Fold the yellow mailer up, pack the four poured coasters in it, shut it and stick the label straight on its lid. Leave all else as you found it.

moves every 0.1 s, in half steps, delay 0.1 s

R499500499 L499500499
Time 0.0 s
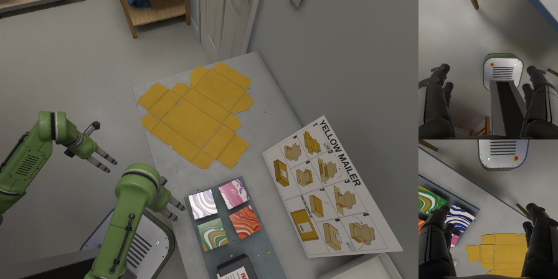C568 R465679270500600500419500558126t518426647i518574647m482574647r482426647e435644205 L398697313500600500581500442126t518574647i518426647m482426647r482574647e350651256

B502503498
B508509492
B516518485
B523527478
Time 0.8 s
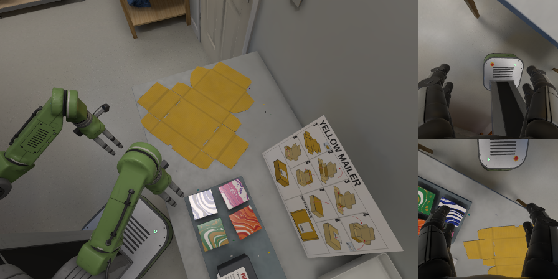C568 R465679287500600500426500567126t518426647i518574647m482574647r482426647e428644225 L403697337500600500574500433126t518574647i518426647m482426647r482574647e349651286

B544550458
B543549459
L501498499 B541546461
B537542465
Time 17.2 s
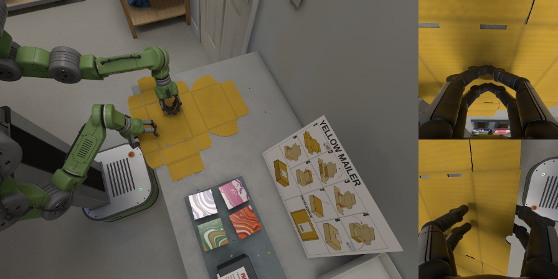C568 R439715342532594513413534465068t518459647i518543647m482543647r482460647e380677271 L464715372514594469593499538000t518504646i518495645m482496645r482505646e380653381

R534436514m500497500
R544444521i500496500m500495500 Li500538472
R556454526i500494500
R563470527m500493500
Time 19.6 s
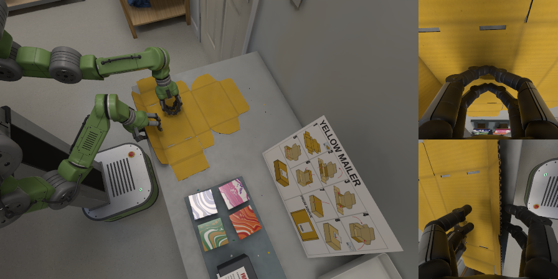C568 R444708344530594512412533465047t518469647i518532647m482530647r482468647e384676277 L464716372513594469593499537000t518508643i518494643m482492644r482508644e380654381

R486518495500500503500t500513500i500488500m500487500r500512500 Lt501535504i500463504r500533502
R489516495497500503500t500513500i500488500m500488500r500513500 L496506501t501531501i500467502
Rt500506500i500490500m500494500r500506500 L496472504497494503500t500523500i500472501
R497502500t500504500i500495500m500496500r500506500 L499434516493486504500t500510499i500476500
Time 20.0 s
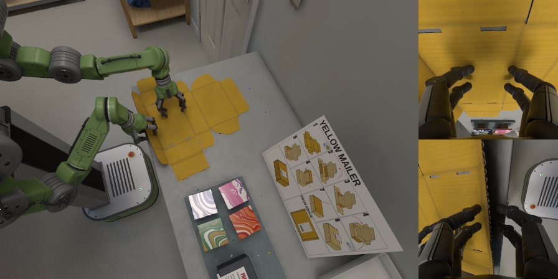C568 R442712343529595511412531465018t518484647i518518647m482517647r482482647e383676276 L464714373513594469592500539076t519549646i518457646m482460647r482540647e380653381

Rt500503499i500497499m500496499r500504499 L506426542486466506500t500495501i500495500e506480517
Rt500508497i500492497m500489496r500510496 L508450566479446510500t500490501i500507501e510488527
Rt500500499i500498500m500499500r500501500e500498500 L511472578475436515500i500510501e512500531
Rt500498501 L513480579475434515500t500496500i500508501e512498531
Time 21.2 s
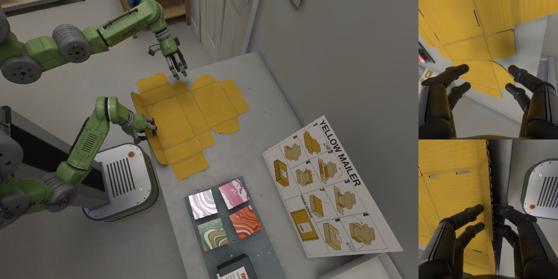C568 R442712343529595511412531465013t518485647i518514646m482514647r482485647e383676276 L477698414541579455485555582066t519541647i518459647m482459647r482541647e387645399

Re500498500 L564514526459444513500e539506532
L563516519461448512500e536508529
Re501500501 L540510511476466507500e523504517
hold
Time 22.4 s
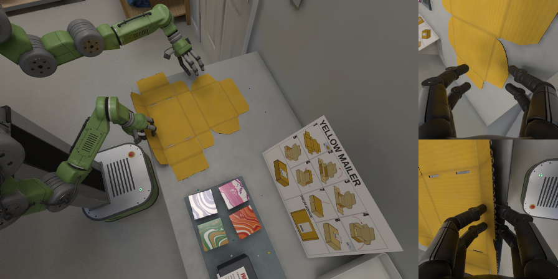C568 R442712343529595511412531465002t518490647i518508647m482509648r482492647e383676276 L489706418551571452455570555066t519541647i518459647m482459647r482541647e395647405

R499496499503500500500t500508497i500493497m500491496r500508497 L499524496
R500482494509500503500t500519491i500479487m500476486r500523486 L500514497
R503468489514500505500t500528484i500466475m500463474r500536474
R504462487518500507500t500529482i500463472m500459470r500537472
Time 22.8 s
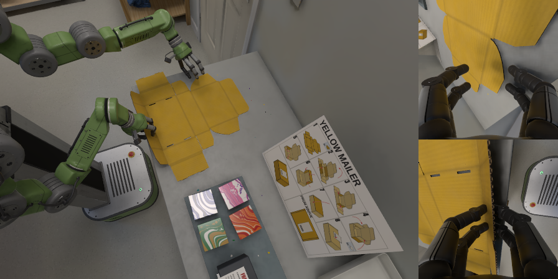C568 R442708343527595516411531466000t518493646i518506646m482508646r482495646e381675275 L490710418551571452455570555066t519541647i518459647m482459647r482541647e395649405

R503462489518500507500t500528483m500460471 L500496494
R500476492511500505500t500527483r500535474 L518498473
L539498448
L550498437
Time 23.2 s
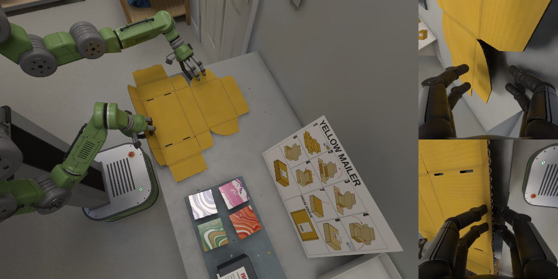C568 R442703341524594524410531469000t518494646i518506645m482507646r482495645e379674274 L494709413551571452455570555066t519541647i518459647m482459647r482541647e397649403

R500502500 L547500440
R497516503494500497500 L529498461
R494530509486500495500
R492536511483500492500
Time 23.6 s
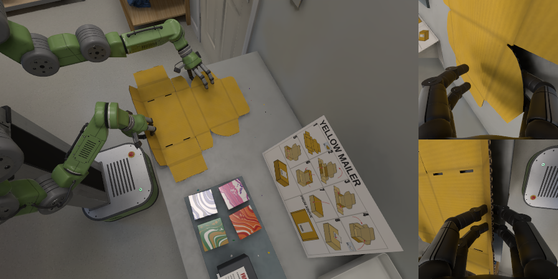C568 R442707342525595519411531467000t518494646i518506646m482507646r482495645e380675274 L500710404551571452454570555066t519541647i518459647m482459647r482541647e401649400

R493534510484500493500
R496522504490500496500
R497508500496500499500
R499502499
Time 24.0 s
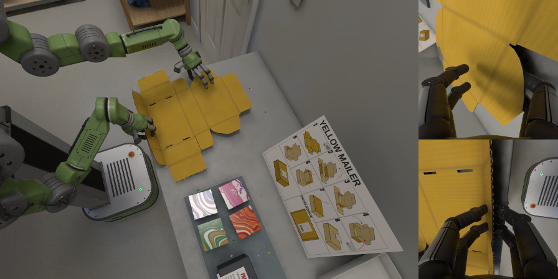C568 R442711343529595512412531465000t518494645i518506645m482507646r482495645e382676275 L500710405551571452455570555066t519541647i518459647m482459647r482541647e401649400

hold
Rt500520489i500470481m500469481r500529482
Rt500507497i500489495m500488495r500511495
Rt500499500i500500501m500501500r500499500
Rt500499500i500501500
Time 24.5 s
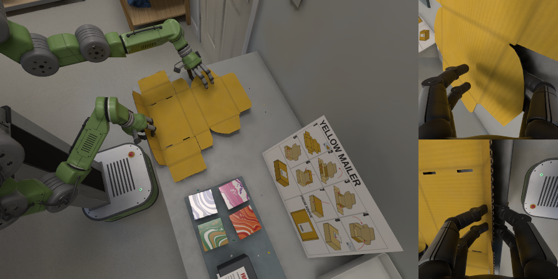C568 R442711343529595512412531465000t518493646i518507646m482508647r482494646e382676275 L500710405552571452455570555066t519541647i518459647m482459647r482541647e401649400

Rt500498499i500501499m500501499r500499499
Rt500498500i500501499m500501500r500499500
Rt500494500i500505499m500505499r500494500
Rt500488501i500512500m500512500r500486500
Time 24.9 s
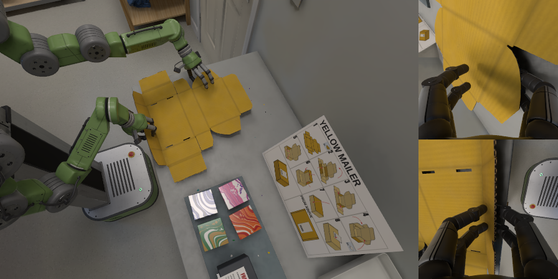C568 R442712343529595512412531465003t518491646i518510646m482510647r482491646e382676275 L500710405551571452455570555066t519541647i518459647m482459647r482541647e401649400

Rt500484500i500517500m500516500r500482500
Rt500482501i500518501m500518501r500481501
Rt500482501i500518501m500518501r500482501
Rt500483500i500518500m500518500r500482500 Lt499499500
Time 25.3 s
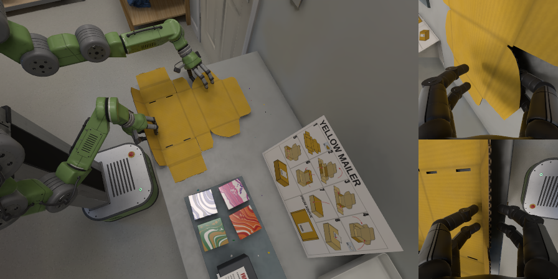C568 R442712343529595512412531465041t518471647i518528646m482528647r482472646e382676275 L500710405551571452455570555066t519541647i518459647m482459647r482541647e401649400

Rt500483500i500518500m500518500r500482500
Rt500483500i500518500m500518500r500482500
Rt500483500i500518500m500518500r500482500
Rt500482500i500518500m500518500r500482500
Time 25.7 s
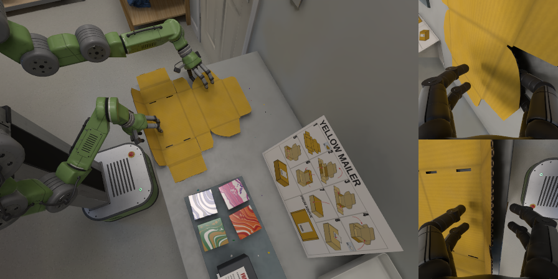C568 R442712343529595512412531465086t518448647i518550647m482550647r482450647e382676275 L500710405551571452455570555066t518541647i518459647m482459647r482541647e401649400

Rt500485500i500518500m500518499r500482500
Rt500487499i500515499m500515499r500485499 Lt501500500
hold
Rt500496500i500503500r500497500 Lt501500499
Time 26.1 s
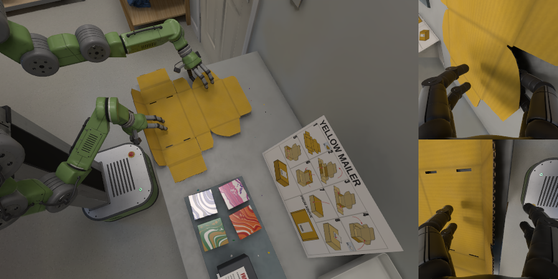C568 R442712343529595512412531465126t518428647i518572646m482572647r482428647e382676275 L500710405551571452455570555066t518541647i518459647m482459647r482541647e401649400

hold
hold
R499502499
R499518499500500497500
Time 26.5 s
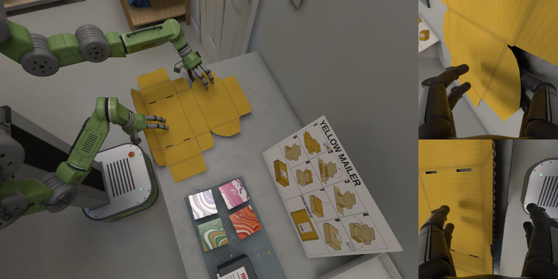C568 R442712343529595512412531465126t518426647i518574647m482574646r482426647e382676275 L500710405551571452455570555066t519541646i518459647m482459647r482541647e401649400

R499536499501500496500 Lt500500501
R496544499501500496500
R496544499501500496500
R499542499
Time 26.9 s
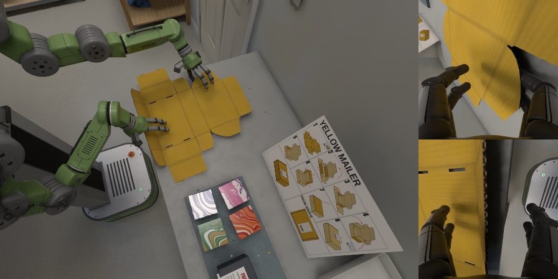C568 R442719343531594512412533465126t518426647i518574647m482574646r482426647e381677272 L500710405551571452455570555066t519541647i518459647m482459647r482541647e401649400

R499536499501500499500 Lt499500500
R497522497
R497514497
Rt500504501r500504501 Lt500498500
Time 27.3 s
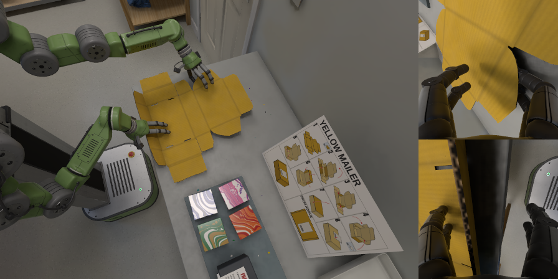C568 R442724343533593513413536466126t519423646i518574647m482574646r482423645e380678271 L500710404552571452455570555067t518542647i518459647m482459647r482541647e401649400

hold
Rt500505502r500505502 L500496497501502499500
L501486484507516493500
Rt500506502r500506503 L501472473515530484500
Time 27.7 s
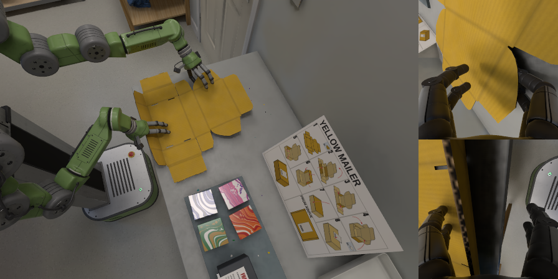C568 R442725343534593513413536466126t519423645i518574647m482574646r482423645e380678271 L500709404552571451457570556067t518542647i518459647m482459647r482541647e401649400

L491462472518538479500
Rt499507503r500508503 L476460474518538476500t501497500
R494508497t499508503r500509504 L466460478515538473500
Rr500509504 L461462479512538473500
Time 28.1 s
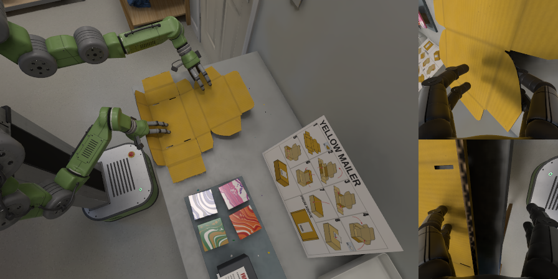C568 R442724343534593514413537466126t519423645i518574647m482574646r482423645e380678271 L497702399550569447486566573067t518542647i518459647m482459647r482541647e397650398

Rt499509503r500510504 L460464481512536473500t500496499
Rt499509504r500510504 L457468481511536472500
Rt499509504r500511504 L456472482511536469500
Rt499510504r500511504 L457478484511534472500
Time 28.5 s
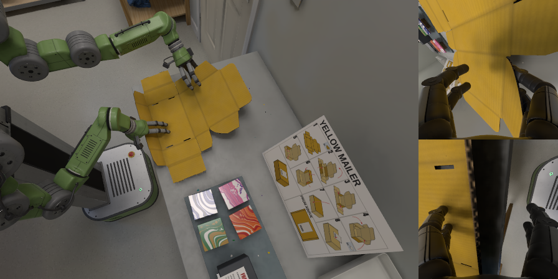C568 R442724344535593514414537466126t518424646i518574647m482574646r482423646e380678270 L489694395549563440520558579067t519542646i518459647m482459647r482543646e389653396

Rr500511504 L472488489505522483500r500496501
Rt499510503r500511504 L489494495t500495500
Rr500512504 Lr500494500
Rt499510503 Li500505500m500505500
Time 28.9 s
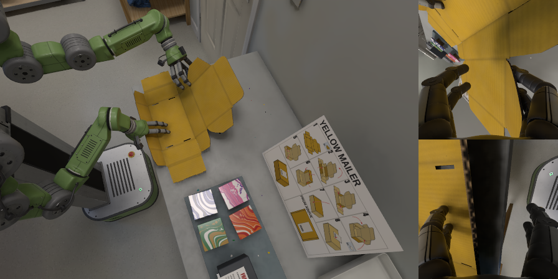C568 R442724344535593514414537466126t518425646i518574647m482574646r482424646e380678271 L484692394548560436537552577067t519542646i518459647m482459647r482544647e387654395

Lt500492500i500511499m500511499r500489499
Rt499510504 L494496492501502499500t500494499i500508499m500508499r500492499
Rr500512504 L480490481503506494500t500499500i500497500m500497500r500500501
L467482471504512490500t500503500i500491501m500491501r500505501
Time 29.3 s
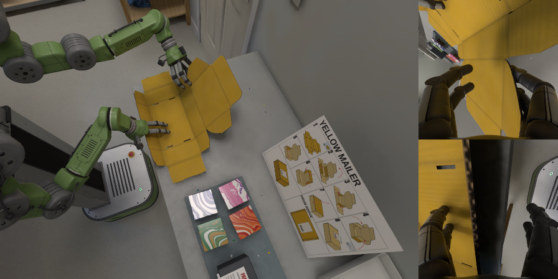C568 R442724344535593514413537467126t518426647i518574647m482574646r482425646e380678270 L483692393548560436538551577057t519540647i518467646m482468646r482539646e385654394

L463478467504516487500t500503500i500491501m500491501r500506501
L458482468505518483500i500494500m500494500r500504500
Rt499509502 L447492477507528473500t500499500i500495500m500495500r500503500
L442500485508540469500t500501501i500492500m500492500r500506500
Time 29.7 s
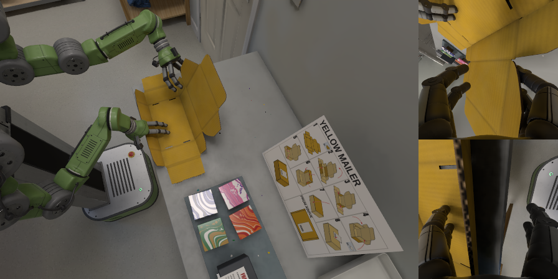C568 R442724343535593514413537467126t519427647i518574647m482574646r482426647e380678271 L475688387548557433553542574077t519550646i518457647m482458647r482546647e377656390

Rt499508502 L448504494505550472500t500506500i500488500m500487500r500513499
Rt499506502r500509503 L459506499502554477500t500511500i500486500m500485500r500518499
Rt499505502 L463508501501556479500t499509499m500489499r500517498
Rr500507502 L459508496503556480500t499505500r500511498
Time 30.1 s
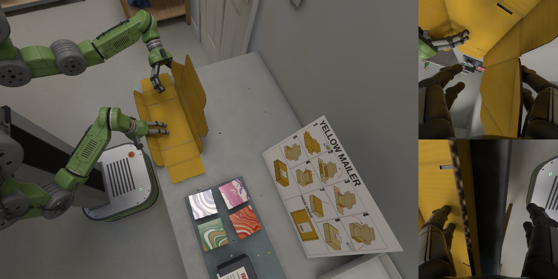C568 R442724343534593514413537466126t518429648i518574647m482574646r482429648e380678271 L464689386533552421582525551103t519562646i518444647m482443647r482562647e380656394

Rt499504501r500506502 L448512491503552486500
Rt499503501r500505502 L437516481504546493500t500496501r500501500
Rt499502501 L432526473507538501500t500494501r500499500
Rr500504502 L439530474509528506500t500492501r500493501e488480486
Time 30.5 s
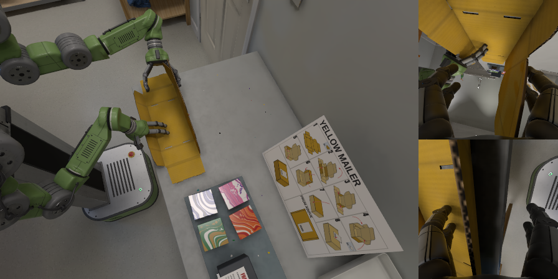C568 R442724343534593514413537466126t518429647i518574647m482574646r482429648e380678271 L452691384509552415597515520111t518568645i518441647m482440646r482569645e382652395

Rt500502501e503502508 L462520485t500492501r500491501e494480492
Rr500504501 Lt500493502r500493501e501488499
Rt500502500 Lt500493502
Rt500502500r500504501 L513494504499496501500
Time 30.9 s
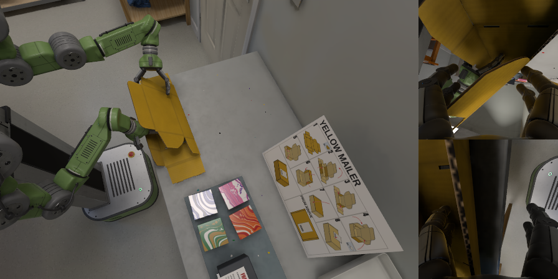C568 R442724343534593514413537466126t518427647i518574647m482574646r482427647e380678271 L445695382501554416598517512105t518562646i518441647m482440646r482561646e380650393

L545480513494480500500t501495501
Rt499501501 L572468523492462503500
Rr500503501 L580472521493446510500
L569484512496436516500t500502499
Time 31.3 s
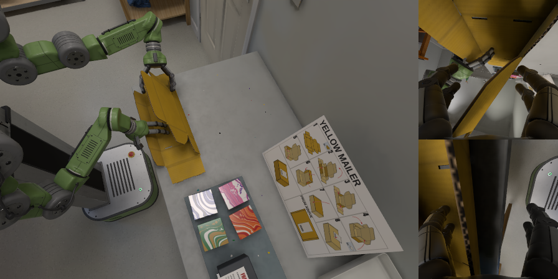C568 R442724343534593514413536466126t518427647i518574647m482574646r482427647e380678271 L456690385515551416594519529100t519557647i518441647m482439646r482560646e382652396

L557492502496432521500t500503499
L552492498495434526500
Rt500502501 L561494500493440533500
Rr500504502 L574498505491444541500
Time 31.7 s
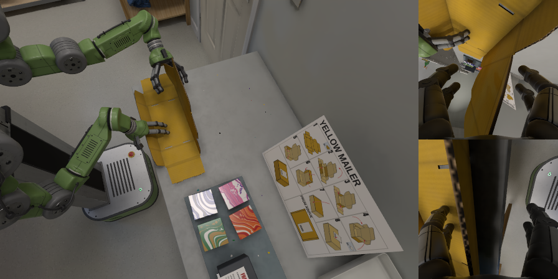C568 R442725343534593513413536466126t518426647i518574647m482574646r482426646e380678271 L469688386543554427567536566103t519559647i518441647m482439646r482560646e378655391

Rt500503501 L584504509488448547500
R499498499 L572508520488454541500
R497474500 L529504545493472524500
R497452500499498504500t499504501r500506502 L488500569499488510500
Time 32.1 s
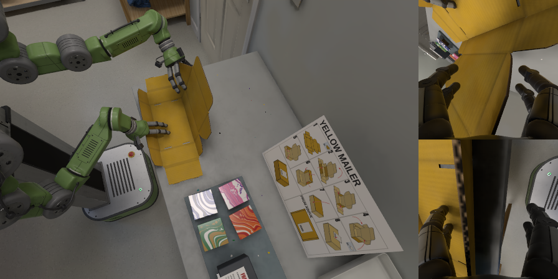C568 R442724343533594513413535466126t519426647i518574647m482574646r482426647e380678271 L485690390547562437528557577103t519560647i518441647m482439646r482560646e387651395

R497444500497500509500t500501500r500501500 L469496581
R500456500495500511500t500498499r500497499 L467494583500496500500
R504470501492502517500 L467496583
R507482501492502520500 L474498573
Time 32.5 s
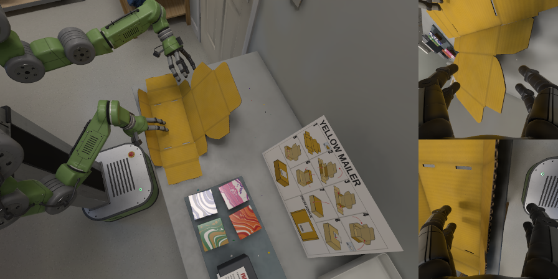C568 R442714343527596511411529465126t518427647i518574647m482574647r482428647e383676277 L479689408548562439524558578103t519560647i518441647m482439646r482560646e386649402

R506490500 L485498541
R501496499499500504500
R497498497 L497498497
hold
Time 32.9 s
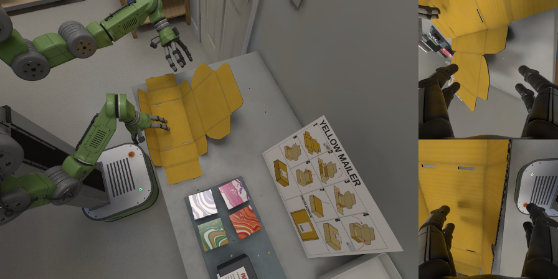C568 R443712344519598508409521465126t518426646i518574647m482574647r482427647e385675280 L476689415548562439524558578103t519560647i518441647m482439646r482560646e387648404

hold
R499500499500502500500t500502500i500499500m500499500r500501500 L496512499501502499500t500499500m500502500r500498500
R499500501500504497500t500507500i500493500m500493500r500506500 L494526500501504499500t500493500i500505499m500508500r500493500
R497500500501504496500t500512500i500488500m500488500r500511500 L492530500501506499500t500488500i500511499m500513500r500487500
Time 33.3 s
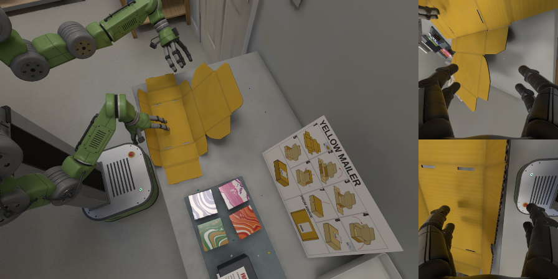C568 R442712343520598508408521466126t518428647i518573647m482573647r482428647e385675280 L476691415548563439525557578102t519559647i518441647m482441646r482559646e387649404

R497498500501504496500t500511500i500489500m500489500r500510500 L490530499501506499500i500511500m500513500r500487500
R497498497500504497500t500508500i500490499m500489500r500510499 L490530499501506496500t500494500i500513500m500513500r500487500
R497500497501504499500t500506500i500489499m500489500r500510499 L491530497501506496500t500497500i500513500m500513500r500487500
R497500500501504499500t500504500i500489500m500489500r500510500 L491528497501506499500t500496500i500512500m500506500r500494500
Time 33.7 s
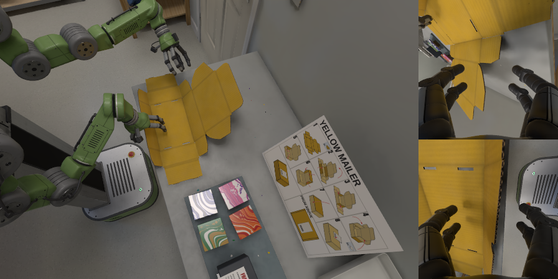C568 R442712344522597507408524469100t518441647i518558647m482558647r482442647e385675279 L474698415546562437530556577076t519547647i518455647m482457646r482543646e387652405

R497500500501504496500t500505500i500488500m500489500r500511500 L492528500501506499500t500493500i500505500m500505500r500495500
R497498500501504496500t500507500i500488500m500489500r500512500 L492530500501506496500t500492500i500504500m500504500r500496500
R499500499500504497500t500508500i500488500m500489500r500511500 L490530499501506496500t500495500
R499498499500504497500t500509500i500488500m500488500r500512500 L490530499503506497500t500495500
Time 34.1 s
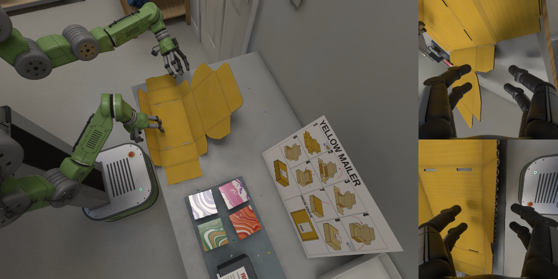C568 R442712344525597508408526472078t518449647i518543646m482544647r482456647e385675279 L473704415545561435535555576060t519539647i518464646m482464646r482536646e387654406

R497498500503504497500t500509500i500488500m500488500r500512500 L492528500501506499500i500505500m500505500r500495500
Rt500509500i500488500m500488500r500512500 L496516499t500489498i500516497m500516497r500484497
R499500499t500509500i500488500m500488500r500512500 L497504497t500498500i500503500m500503500r500497500
Rt500512500i500488500m500487500r500512500 Lt500502501i500495501m500495501r500505501
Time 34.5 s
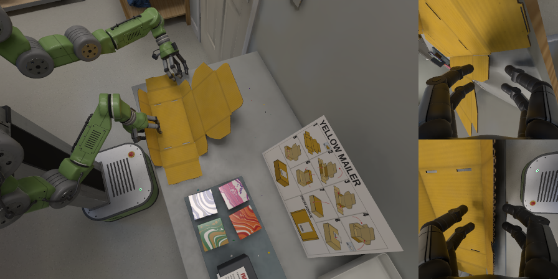C568 R442712344526596508407527474052t518461647i518529647m482530647r482470647e384675278 L471709415543561434538555575042t519531646i518474645m482474645r482526645e388655407

Rt500512500i500488500m500487500r500513500 Lt500504501
Rt500512500i500495500m500494500r500507500
Rt500513500i500495500m500494500r500506500
Rt500506500i500495500m500494500r500506500 Lm500499500
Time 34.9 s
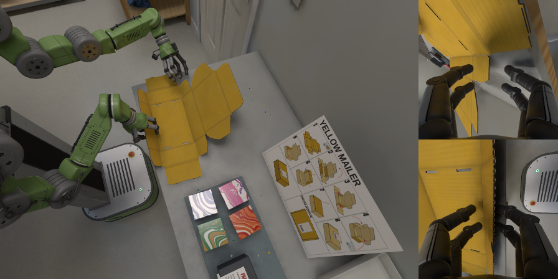C568 R442712344526596508407527474026t518476647i518518647m482518647r482482647e384675278 L471709415543561434538554575053t519535647i518466647m482466647r482534647e388655406

Rt500506500i500495500m500494500r500506500
Rt500506500i500495500m500494500r500506500
Ri500495500m500494500r500506500
Rt500506500i500494500m500494500r500506500
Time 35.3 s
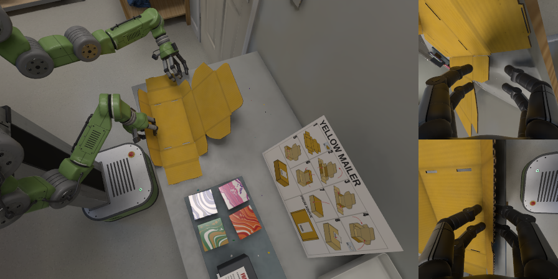C568 R442712344526596508407527474011t518485647i518512647m482511647r482489647e384675278 L471709415543562434538554575053t519535647i518466647m482465647r482534647e388655406

Rt500506500i500494500m500494500r500506500
Rt500506500i500495500m500498499r500502499
Rt500506500i500499500
Rt500506497i500490495m500488495r500512495
